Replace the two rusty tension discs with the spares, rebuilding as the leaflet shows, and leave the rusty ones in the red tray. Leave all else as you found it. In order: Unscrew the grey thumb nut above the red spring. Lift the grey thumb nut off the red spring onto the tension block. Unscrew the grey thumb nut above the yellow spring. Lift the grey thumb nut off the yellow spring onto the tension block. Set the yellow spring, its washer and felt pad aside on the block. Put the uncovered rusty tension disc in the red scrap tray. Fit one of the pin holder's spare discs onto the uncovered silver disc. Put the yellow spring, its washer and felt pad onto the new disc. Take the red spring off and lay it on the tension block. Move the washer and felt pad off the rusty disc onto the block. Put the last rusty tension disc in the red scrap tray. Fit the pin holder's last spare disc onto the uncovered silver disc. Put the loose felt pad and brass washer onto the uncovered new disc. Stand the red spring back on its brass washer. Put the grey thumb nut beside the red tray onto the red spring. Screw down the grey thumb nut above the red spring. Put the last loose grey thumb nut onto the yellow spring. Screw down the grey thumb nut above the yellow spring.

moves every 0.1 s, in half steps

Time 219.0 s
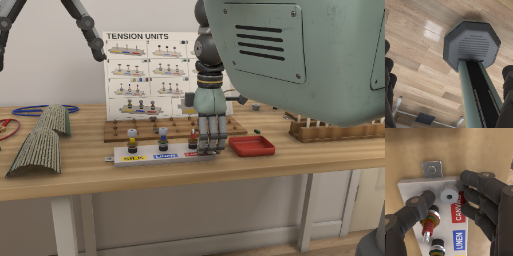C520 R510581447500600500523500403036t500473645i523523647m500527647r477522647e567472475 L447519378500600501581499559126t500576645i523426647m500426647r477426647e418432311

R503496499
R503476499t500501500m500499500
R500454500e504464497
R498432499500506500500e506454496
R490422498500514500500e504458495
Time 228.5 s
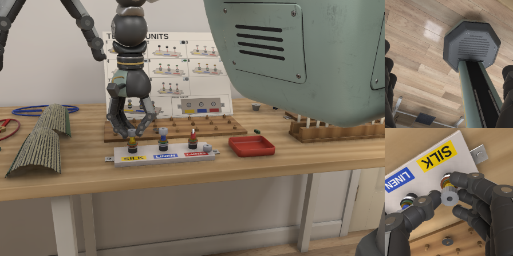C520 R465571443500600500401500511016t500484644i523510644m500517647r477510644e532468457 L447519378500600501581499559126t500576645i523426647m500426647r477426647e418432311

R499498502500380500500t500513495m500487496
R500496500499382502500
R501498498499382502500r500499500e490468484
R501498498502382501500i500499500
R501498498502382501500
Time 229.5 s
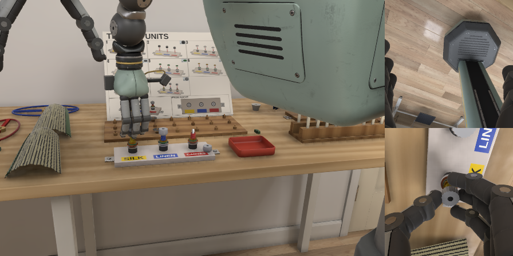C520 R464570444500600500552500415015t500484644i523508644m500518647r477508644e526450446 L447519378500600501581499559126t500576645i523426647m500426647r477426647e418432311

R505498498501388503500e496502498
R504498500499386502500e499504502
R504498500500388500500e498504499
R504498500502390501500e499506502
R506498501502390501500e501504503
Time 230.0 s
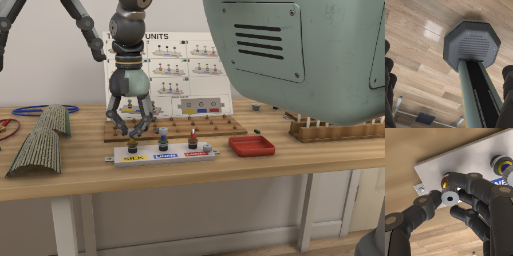C520 R464570443500600500600500505015t500484644i523508644m500517647r477507644e525450446 L447519378500600501581499559126t500576645i523426647m500426647r477426647e418432311

R506498501499390502500e499504502
R505498503499388502500e498502499
R505498503501390503500e497500496
R505498503502390501500e498502499
R503498504502388501500t500510496m500489496e496502498
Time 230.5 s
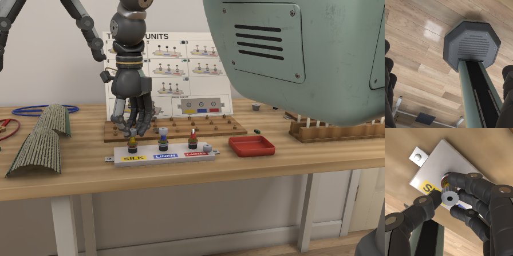C520 R465570443500600500545500589015t500484644i523508644m500517647r477507644e525450445 L447519378500600501581499559126t500576645i523426647m500426647r477426647e418432311

R503498504499388502500t500503499m500496499e497500496
R503498504499394502500t500499500m500501500e498496495
R503498504500432500500i500501500r500501500
R504500502500482500500i500502500m500501500r500502500
R502500501502540501500t500500499m500501500e511528525
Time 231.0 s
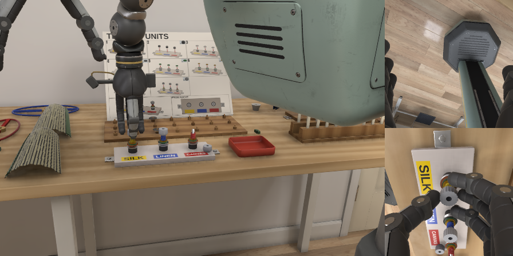C520 R465570443500600500475500597019t500481645i523508644m500519647r477508644e525448444 L447519378500600501581499559126t500576645i523426647m500426647r477426647e418432311

R502498501500590500500t500498499i500504500m500503500r500504500e522554548
R504498502500614500500t500493499i500510501m500506499r500510501
R504498502500618500500t500492500i500511502m500505499r500512502
R501498498500616500500t500493500i500509502m500502499r500510502
R501498498500618500500t500498501i500506502
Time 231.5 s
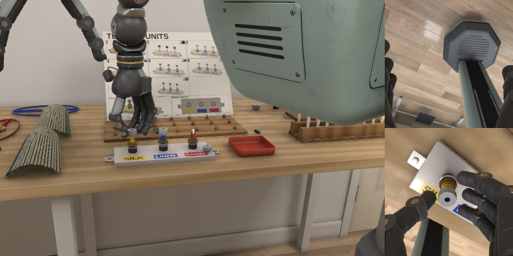C520 R465570444500600500568500574031t500474644i523519645m500524646r477519646e530460454 L447519378500600501581499559126t500576645i523426647m500426647r477426647e418432311

R503498499501618498500t500501501m500499500r500503501
R504498502501618498500
R503500499500614500500e503530508
R503500499500614500500r500501500
R503498499500616500500
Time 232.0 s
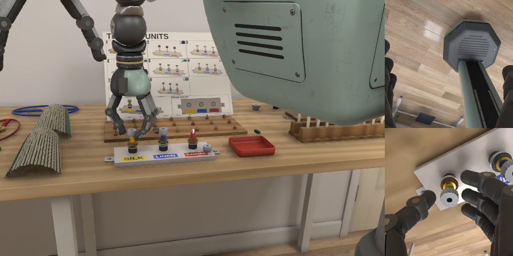C520 R465570444500600500596500473030t500475645i523522647m500523646r477522647e532469457 L447519378500600501581499559126t500576645i523426647m500426647r477426647e418432311

R503498499500616500500
R501498498500614500500e498512499
R503498499498612499500e495498496
R503498499500612500500e495496496
R503500499500612500500e498504499
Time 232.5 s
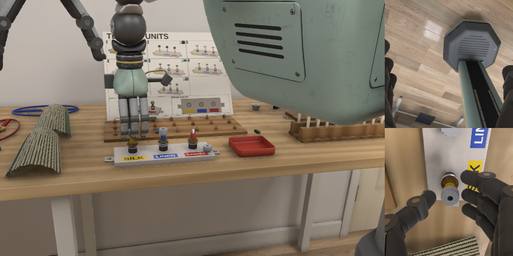C520 R465570444500600500520500402029t500475645i523522647m500523646r477523646e532472458 L447519378500600501581499559126t500576645i523426647m500426647r477426647e418432311

R503498499498610499500e495502496
R502498501498612499500e498502499
R502498501500612500500e498500499
R503498499500614500500e500508500
R503498499500610500500e498502499
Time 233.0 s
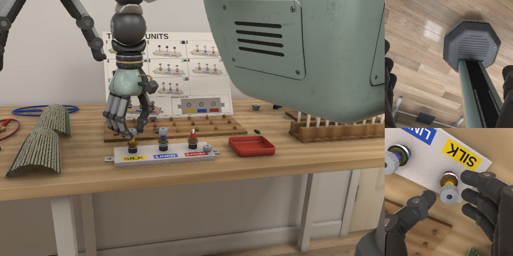C520 R464570444500600500424500435029t500475645i523522647m500523646r477523646e532473458 L447519378500600501581499559126t500576645i523426647m500426647r477426647e418432311

R504500500500610500500e500500500
R503496499500614500500e498498499
R504500497498612499500e495498496
R502498501500612500500t500503500i500498500m500498500r500498500e498502499
R503500499500614500500t500506500i500495500m500495500r500494500
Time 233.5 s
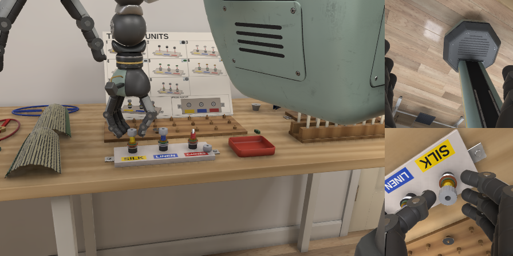C520 R465570444500600500406500534029t500476645i523522647m500522646r477523646e532472458 L447519378500600501581499559126t500576645i523426647m500426647r477426647e418432311

R503496499500602500500m500492500r500495500
R504498500498560499500t500506500i500495500m500496500r500495500
Rt500501500i500495500m500496500r500495500
Rt500502499i500498500m500499500r500498500
Rt500508497i500498499m500497499r500498499
